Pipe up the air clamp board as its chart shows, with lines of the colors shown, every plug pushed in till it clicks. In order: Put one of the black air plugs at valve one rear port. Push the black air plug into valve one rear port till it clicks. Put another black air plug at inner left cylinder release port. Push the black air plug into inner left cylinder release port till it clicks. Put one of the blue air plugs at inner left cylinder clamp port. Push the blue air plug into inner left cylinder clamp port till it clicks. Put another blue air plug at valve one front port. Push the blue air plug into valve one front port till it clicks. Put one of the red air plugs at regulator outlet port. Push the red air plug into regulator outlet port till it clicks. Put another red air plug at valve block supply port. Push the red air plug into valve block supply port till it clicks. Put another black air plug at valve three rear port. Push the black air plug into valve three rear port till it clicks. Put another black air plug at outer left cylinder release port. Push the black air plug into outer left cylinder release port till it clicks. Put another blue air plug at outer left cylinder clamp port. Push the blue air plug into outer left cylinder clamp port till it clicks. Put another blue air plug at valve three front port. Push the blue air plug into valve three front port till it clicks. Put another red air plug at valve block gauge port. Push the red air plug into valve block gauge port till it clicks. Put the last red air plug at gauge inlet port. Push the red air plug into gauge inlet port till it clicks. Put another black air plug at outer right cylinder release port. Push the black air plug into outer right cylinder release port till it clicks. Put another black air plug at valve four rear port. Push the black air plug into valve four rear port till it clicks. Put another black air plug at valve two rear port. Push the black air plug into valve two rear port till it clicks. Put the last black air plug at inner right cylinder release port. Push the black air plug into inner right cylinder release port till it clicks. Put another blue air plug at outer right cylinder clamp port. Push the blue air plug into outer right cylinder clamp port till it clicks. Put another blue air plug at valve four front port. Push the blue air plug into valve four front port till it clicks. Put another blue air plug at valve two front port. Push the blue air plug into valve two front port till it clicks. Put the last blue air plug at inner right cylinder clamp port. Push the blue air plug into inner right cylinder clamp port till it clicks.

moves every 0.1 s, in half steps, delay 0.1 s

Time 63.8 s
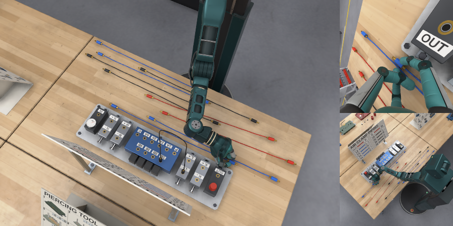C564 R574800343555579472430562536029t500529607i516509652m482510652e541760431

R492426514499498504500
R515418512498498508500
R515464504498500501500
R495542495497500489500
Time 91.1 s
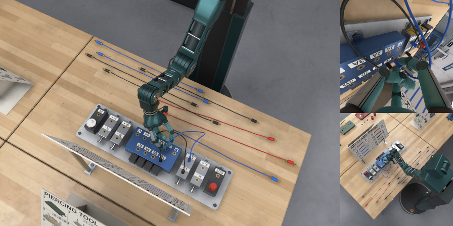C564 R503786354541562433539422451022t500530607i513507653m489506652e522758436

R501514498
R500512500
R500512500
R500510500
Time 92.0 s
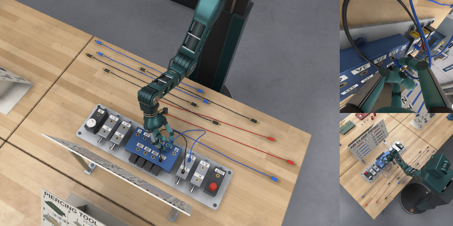C564 R503789354541562433539422451022t500530607i513507653m489506652e522758436

R500512500
R500514500
R500512500
hold
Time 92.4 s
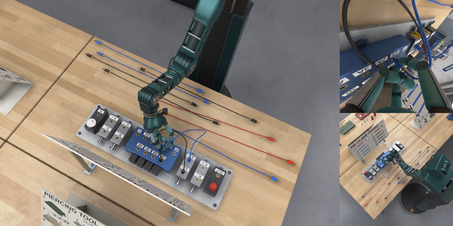C564 R503790354541562433539422452022t500530607i513507653m489506652e522758436

R500508500
hold
hold
hold
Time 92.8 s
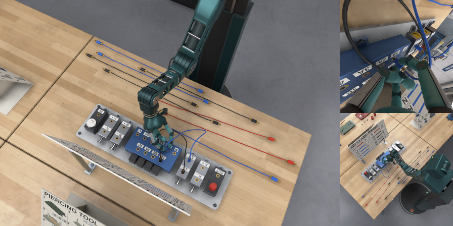C564 R503790354541562433539422452022t500530607i513507653m489506652e522758437

R501508498t500499497i504502500m495503499
Ri507504500m493504499
Rt500499499i508505500m493504499
Rm492504500
Rt500500501i501500500m497501501
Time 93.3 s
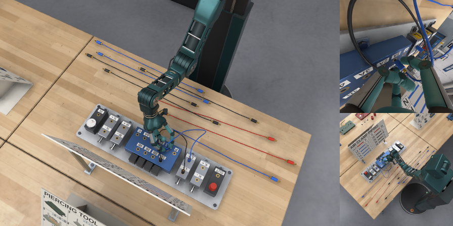C564 R503792354541562433539422451031t500529604i520511652m483510650e523758437

Rt500500501i497498500m500500502
Rt500501502m502499502
Rm502499501
hold
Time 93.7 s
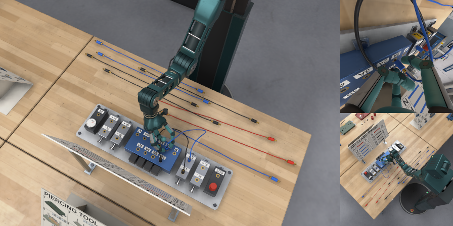C564 R503791354541562433539422451031t500530606i518510653m482511652e523758437

hold
hold
R501490498506494500500
R501480496511490499500
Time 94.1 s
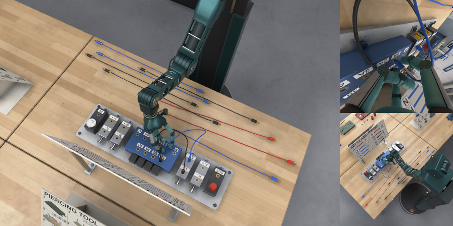C564 R503791354541563434539422451030t500530607i517510652m483510652e522758435

R502474494513490499500
R501478496513492499500
R501486498508494500500
R501494498
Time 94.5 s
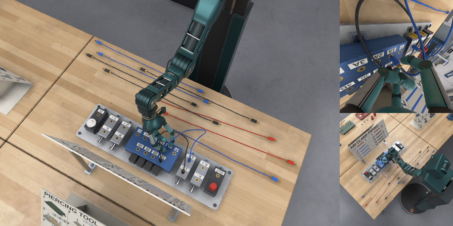C564 R503787353545568442542426447030t500530607i517510652m483510652e519753430

hold
hold
Ri492495501m508496501
Ri490494498m510494498
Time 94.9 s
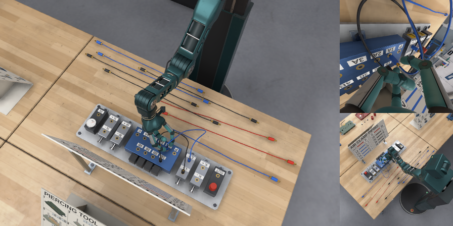C564 R503786353546568443543427447029t500530607i517510653m484509652e519753430

Ri488493496m511493496
Ri490494495m509495496
Ri486492492m513492493
Ri486492492
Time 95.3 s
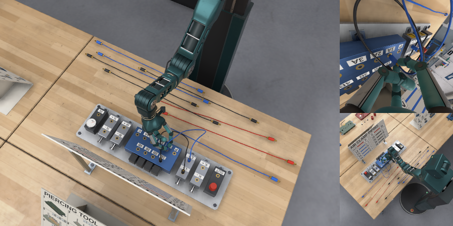C564 R503786353546568443543427447018t500530607i510506652m491505652e519753430

Rt500499498m515491491
Rt500499497m515491490
hold
hold
hold
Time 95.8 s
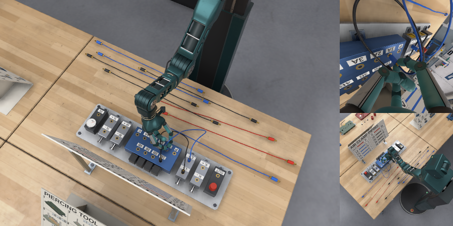C564 R503786353546568443543427447017t500529604i510506652m492505651e519753430

R502502499
R503502497
R503506497
R502510499
R502516501
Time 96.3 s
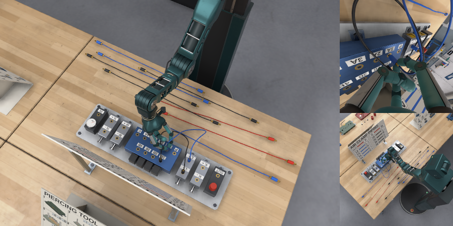C564 R504786353546568443543427447016t500529604i510506652m492505651e519753430

R500522500
R500524500
R502526501
R502522501
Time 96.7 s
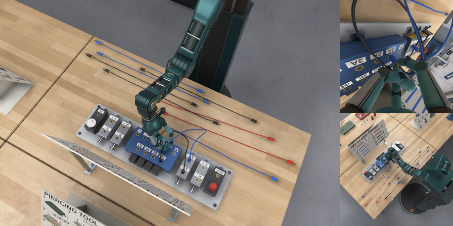C564 R504788353546567442543426448016t500529604i510506652m492504651e520753430

hold
hold
R502512501
R502504501
R502500501
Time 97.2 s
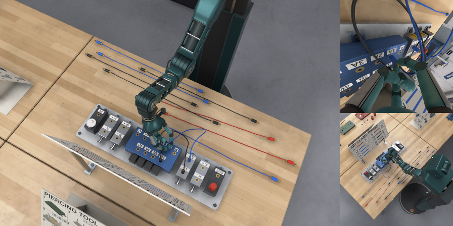C564 R504788353546568442543426448016t500529604i510506652m492504651e520753430

R502494501
hold
hold
hold
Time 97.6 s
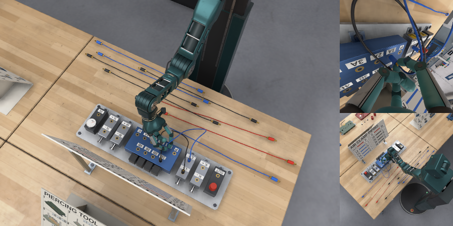C564 R504788353546568443543427447016t500529604i510506652m492504651e520753430

hold
hold
R499494502
R499492502
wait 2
Rt500500502i504502499m492504499
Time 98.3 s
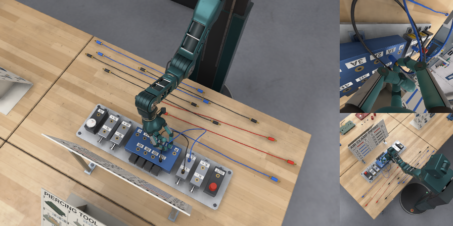C564 R504787353546568443543427447016t500529604i510506652m492504651e520753430

Rt500500499i508504499
Rm492504499
R501502502t500500499i508505500m490506501
Ri503502501m495503502
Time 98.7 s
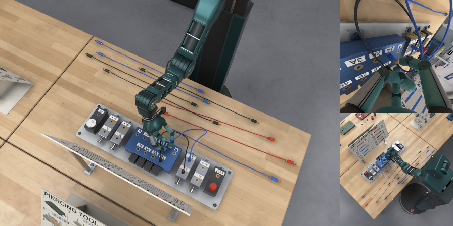C564 R504786353546568443543427447026t500529603i516509651m486508649e520753430

Rt500500501i500500501m498501502
Rt500500501m500500502
Rt500500502
Rm500500501
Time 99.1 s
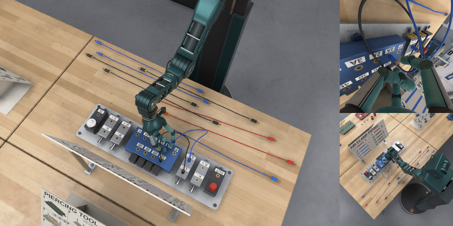C564 R504787353546568443543427447030t500529605i517510652m483510652e520753430

Rt500500502
hold
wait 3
R498502499
R499504498
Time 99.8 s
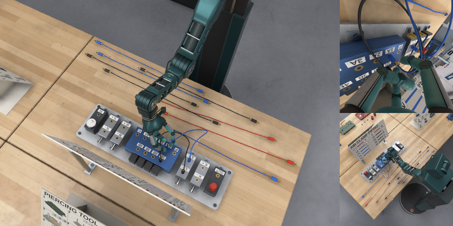C564 R504787353546568443543427447029t500529607i517510652m483510652e520753430

hold
hold
hold
R495488509
R489474516498500499500
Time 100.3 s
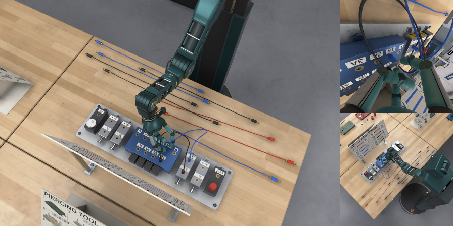C564 R504787353546568443543427447029t500529607i517510652m483510652e519753430

R483458522485502500500
R482446526471506500500
R501428519461516489500
R526414503459528474500
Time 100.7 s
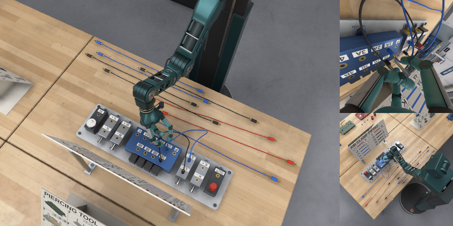C564 R501777357544559432541420456029t500529607i517510652m483510652e519758437

R559426483471538461500
R586450467487544451500
R606474461503542445500
R612488462513540444500
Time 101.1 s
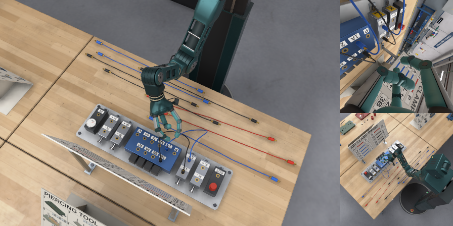C564 R514762353534535413503407464029t500529607i517510652m483510652e528763442

R615500465523536446500
R614508469529534446500
R615516475535532447500
R614520479539530448500
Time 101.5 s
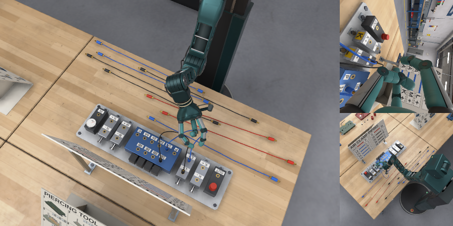C564 R539763345524540411457422454029t500529607i517510652m483510652e537764439

R611524483540528451500
R608528486542526451500
R606532490544526452500
R606536492546526453500
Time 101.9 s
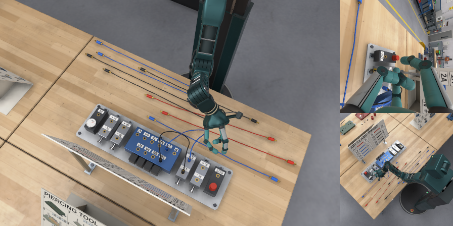C564 R562769342523557421425459448029t500529607i517510652m483510652e545762434

R607540496548526453500
R604540497546526454500
R604542497546526454500
R606542500548526455500
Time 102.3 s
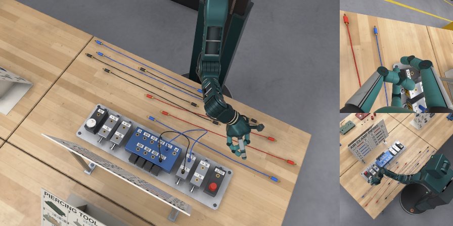C564 R586778342532573439409504458029t500529607i517510652m483510652e551760431

R605542502548526455500
R605544504547528457500
R607548504547530457500
R606546506547530459500
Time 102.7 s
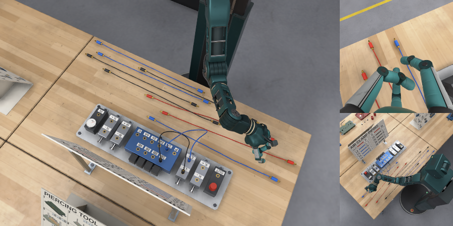C564 R609787343546579459411544486029t500529607i517510652m483510652e558758429

R597544508545528463500
R587540507541526465500
R563530505530522475500
R536520504519516484500
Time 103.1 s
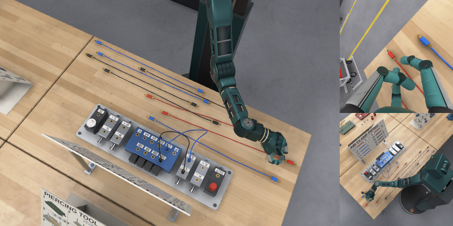C564 R630796346560576474427565520029t500529607i517510652m483510652e565756427

R515510500508508494500
hold
hold
hold
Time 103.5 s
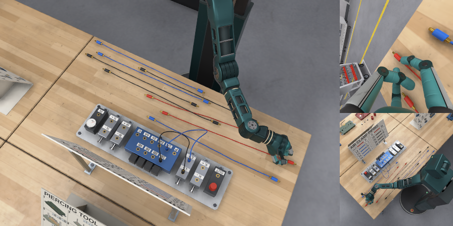C564 R633798346562574475431567527029t500529607i517510652m483510652e566756427

R500500500
hold
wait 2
R504506499
R512512495
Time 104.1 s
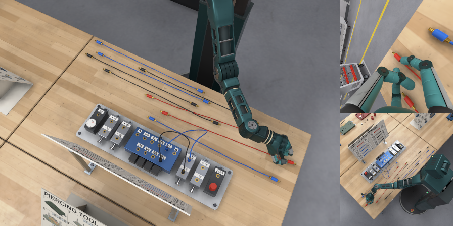C564 R634798346562575475431567527029t500529607i517510652m483510652e566756427

R521520491
R524526490
R521524493
R514518494
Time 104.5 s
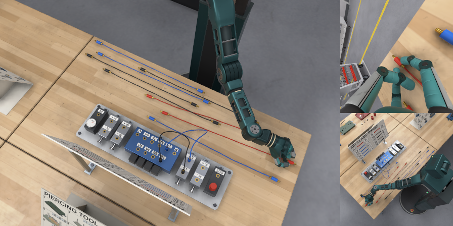C564 R638803344562574475431567527029t500529607i517510652m483510652e569751422

R507510498
R502504501
Ri501500501m499501501
Ri501501502m498501502
hold
Ri502501502m497502502
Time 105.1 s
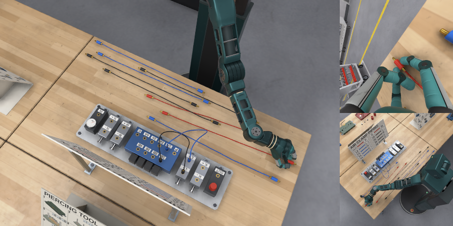C564 R639804344562574475431567527028t500529607i516509653m484509653e570750421

Ri492496501m508496501
Ri487492494m513493495
Ri489493494
Ri492497495m508497496
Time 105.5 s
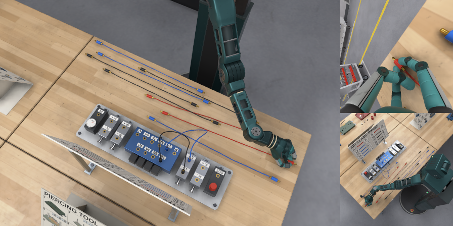C564 R639804344562574475431567527022t500529607i512507653m488507653e570750421

Ri492497496m507498497
Ri492497496m507498497
Ri491497496m507498497
hold
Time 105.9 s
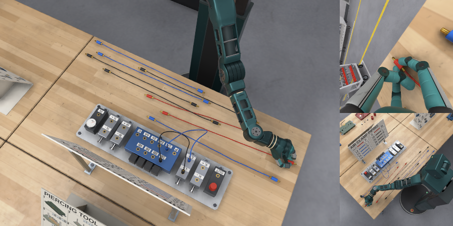C564 R639804344562574475431567527022t500529607i512507652m488507653e570750421

hold
hold
R500498500
R500496500
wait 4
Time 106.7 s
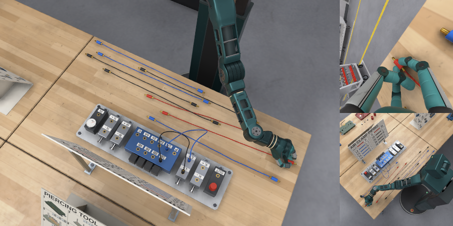C564 R639804344562575475431567527022t500529607i512507652m487507653e570750421

hold
Rt500500498i485491491m515491491
hold
hold
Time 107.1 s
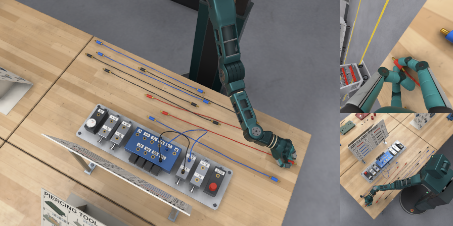C564 R639804344562575475431567527021t500529605i512507652m488507652e570750421

Ri486492492
Rt500500501
Rt500500502
hold
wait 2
